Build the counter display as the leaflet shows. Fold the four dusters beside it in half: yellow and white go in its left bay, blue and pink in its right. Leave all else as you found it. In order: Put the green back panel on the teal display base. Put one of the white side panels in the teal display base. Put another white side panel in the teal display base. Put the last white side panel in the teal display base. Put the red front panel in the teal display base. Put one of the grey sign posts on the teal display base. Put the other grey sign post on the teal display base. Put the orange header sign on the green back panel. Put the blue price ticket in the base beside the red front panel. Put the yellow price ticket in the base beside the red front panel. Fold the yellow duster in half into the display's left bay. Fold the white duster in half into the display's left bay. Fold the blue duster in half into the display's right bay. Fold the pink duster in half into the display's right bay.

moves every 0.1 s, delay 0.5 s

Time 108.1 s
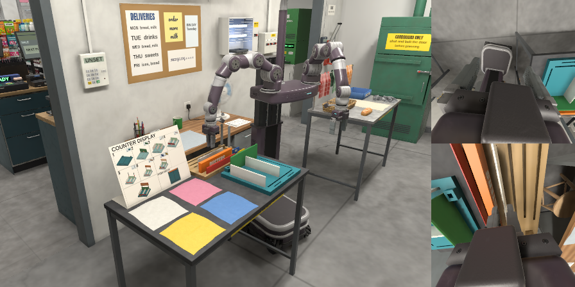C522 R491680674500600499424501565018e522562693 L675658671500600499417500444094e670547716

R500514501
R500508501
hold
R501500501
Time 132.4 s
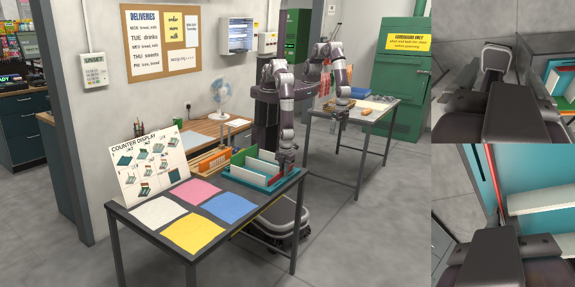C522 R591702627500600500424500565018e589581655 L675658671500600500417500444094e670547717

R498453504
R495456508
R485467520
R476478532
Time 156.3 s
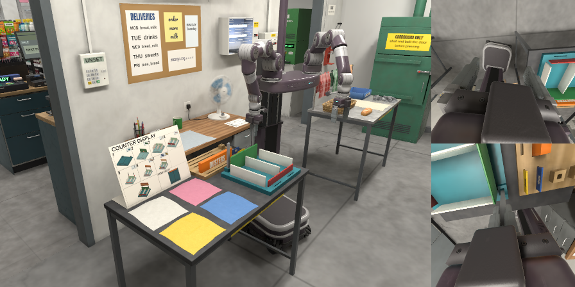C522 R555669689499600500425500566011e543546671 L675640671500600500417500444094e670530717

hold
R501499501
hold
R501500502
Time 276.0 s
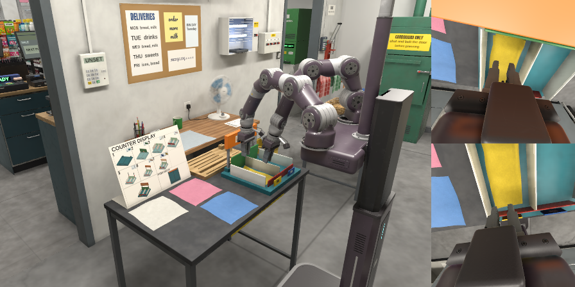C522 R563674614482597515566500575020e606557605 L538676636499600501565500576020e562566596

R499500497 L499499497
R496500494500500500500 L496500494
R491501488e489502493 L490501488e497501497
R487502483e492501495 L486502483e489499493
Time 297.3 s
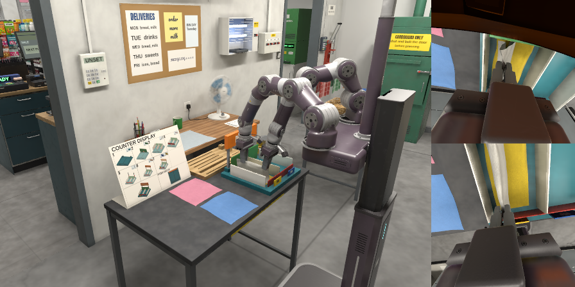C522 R562684612482597516566499575008e603566603 L537686634499600501566500575008e560573597

R508510508 L508511507
R508510507500500500500 L508511507
R508511507 L507510507
R507510507 L507510507
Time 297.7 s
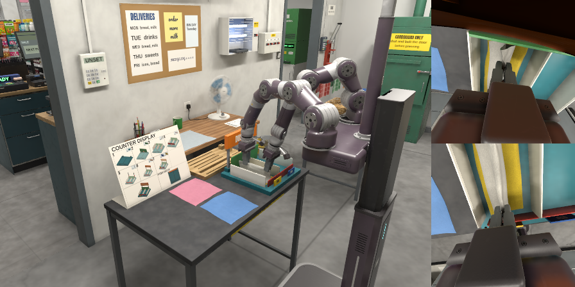C522 R565689616482597516566499575008e605570606 L540691638499600501566500576008e562578599

R507510506 L507510506
R507509505 L506508506
R505507504 L505507504
R504504503 L504504503
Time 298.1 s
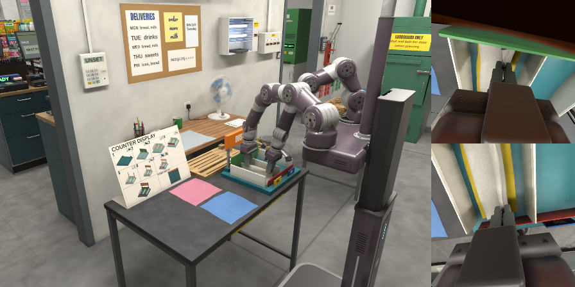C522 R568694619483597516566499575008e607574608 L543696641499600501565500576008e564584602

R503503501 L503503501
hold
hold
hold
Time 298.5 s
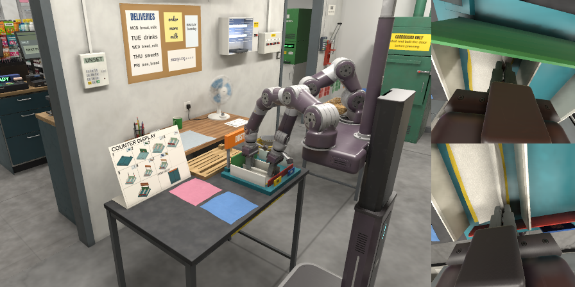C522 R571698622483597516566499575008e609579610 L545700644499600501566500576008e566589603

hold
hold
L500499499
hold
R500499499
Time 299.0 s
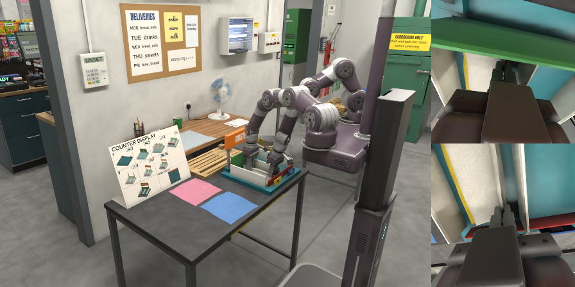C522 R571700623483597516566499575008e609580610 L546701645499600501566500576008e567591604

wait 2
R502499500 L501499500
R503499502 L502499502
R503499502 L503499502
R503499502 L503499502
hold
R502499500
L501499499
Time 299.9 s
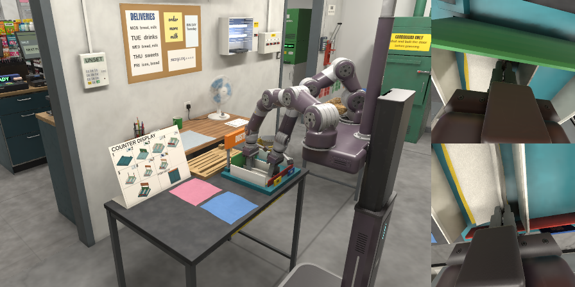C522 R571699623483597516566499575008e609580610 L546701645499600501566500576008e567591604

hold
R500499499500500500510 L501499499500500500510
R501499499500500500508 L501499499500500500508
hold
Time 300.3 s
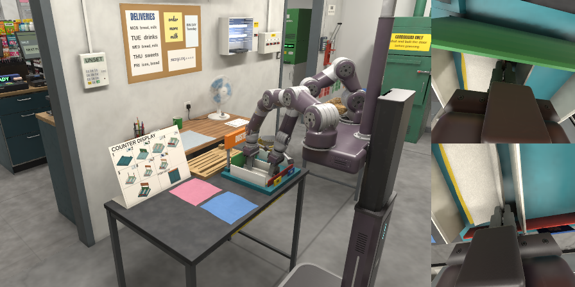C522 R572699624482597516566499575008e610580611 L547701646499600501566500575008e567591604

hold
hold
hold
R500498500 L500498500
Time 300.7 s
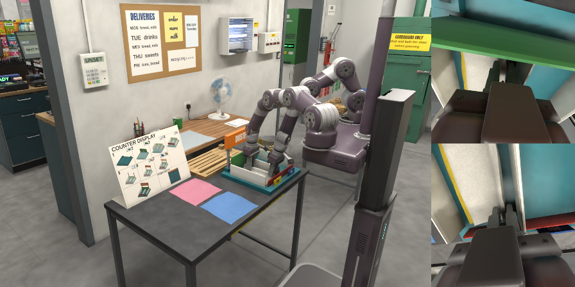C522 R572699624483597516566499575016e610580611 L547701646499600501566500575018e567591604

R500497500 L500496500
R501495499 L501494500
R501492499 L501492499
R501490499 L501490499
R501489500 L500488499
R500484499 L500484499
R499479498 L499478498
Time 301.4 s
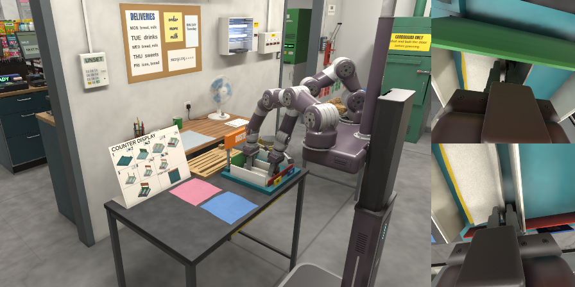C522 R572699624483597516566499575016e610579611 L547701646499600501566500575016e567590604

R499476497 L499475497
R498475497 L499474497
R497475495 L497475496
R495476493 L495476493499500500500
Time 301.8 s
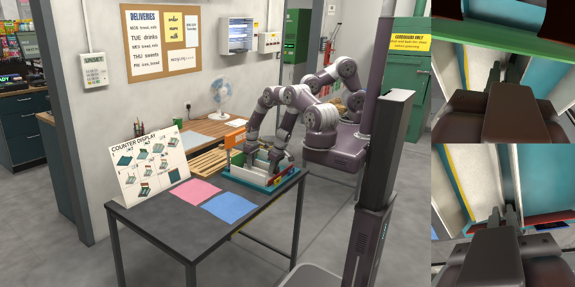C522 R572695624482597516566499575016e610576611 L547697646499600501566500575016e567587604

R489480488 L490480487
R485485483 L486484482
R485489481 L484487480
R487491483e488493490 L486489483e494493493
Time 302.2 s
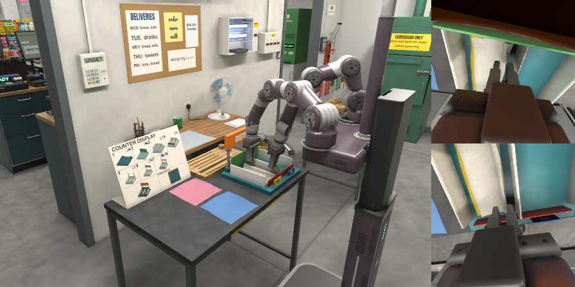C522 R572685623482597516566499575016e611567610 L546687645499600502566499576016e567578602

R490493488 L491493488
R494495493 L495496493
L498498497
R501499499
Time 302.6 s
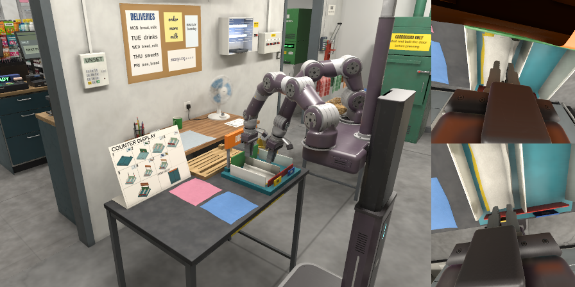C522 R567677619482597516566499575016e609559607 L542679640499600501566500576016e565570599

hold
hold
R502501501501500500512 L503501501501500500512
R504503503502501499500 L504503503502500499500
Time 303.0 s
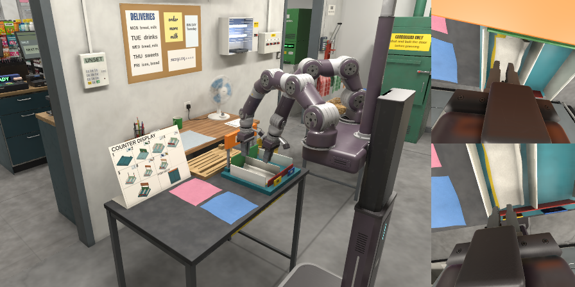C522 R562674613483597516566499575016e605557604 L537676635499600501566500576016e563566595

R507507507503501497500 L507506506504500497500
R510512510505501496500 L510510510506500495500
R512515513506502495500 L512513513507500494500
R514516514507502495500 L513514514508500493500
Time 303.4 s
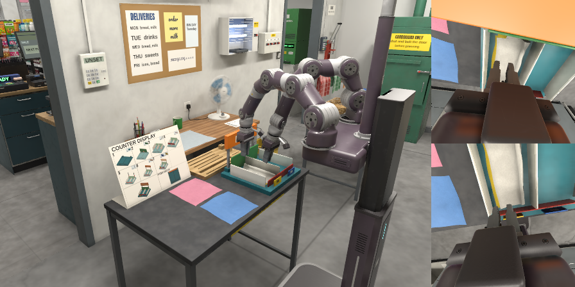C522 R562674613483597516566499575016e605557604 L537676635499600501566500576016e563566595

R514517513507502495500 L513516512508500494500
R512516511506502495500 L511515510506501495500
R509516508504501497500 L508514507
R506515505 L505514505502500499500
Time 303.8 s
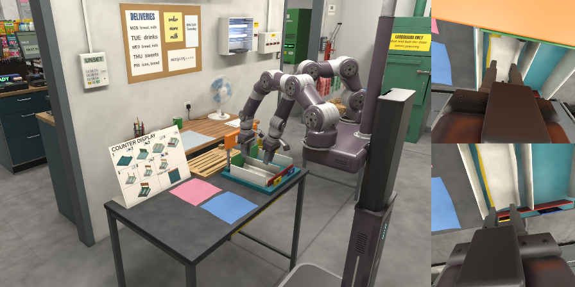C522 R565677616487597521567493574028e604560604 L540679638503600506565493575028e562569596

R505514503 L504513503
R505514502 L503513502
R503512502 L503512502
R503511502 L503510502
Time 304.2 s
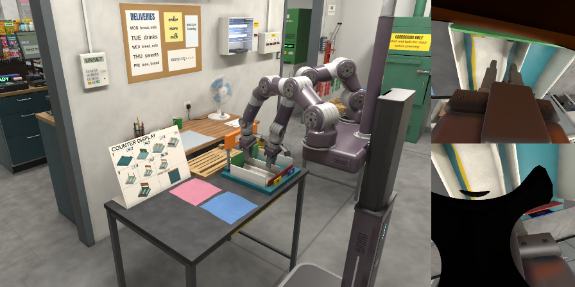C522 R570685621495595530568481570028e603567604 L545686643512598515565481574028e561575597

R502507501 L502507501
R501504500 L501503500
L501501499
hold
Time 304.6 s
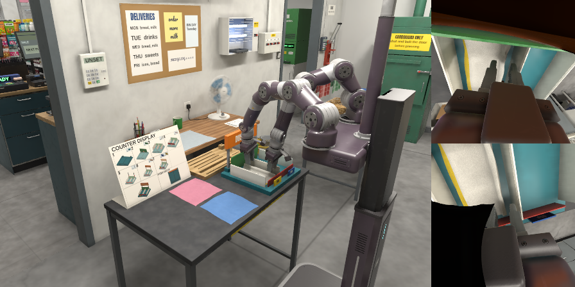C522 R572691623496595531568480570028e602573605 L546692645513598517565479573028e561581598

hold
hold
R501502500500500500497 L501502500500500500497
R501505500 L501505500
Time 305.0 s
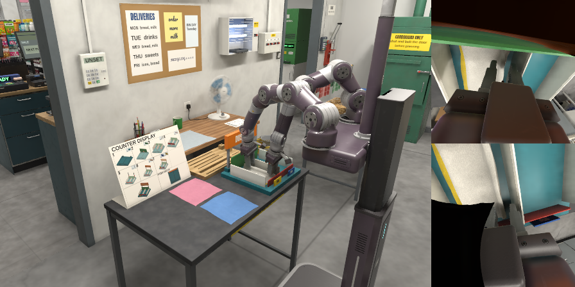C522 R572695624496595531568480570028e602577605 L547695645513598517565479573028e562584599

R501507499 L501507500
R502507499 L501507501
R502507499 L501507500
R501505500 L501506500499500500500
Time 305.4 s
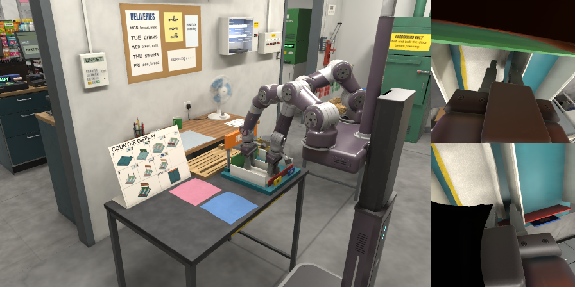C522 R572695624496595531568480570028e602577605 L547696645512598517565479573027e562584599

R501503500
hold
R501499499 L501499500
hold
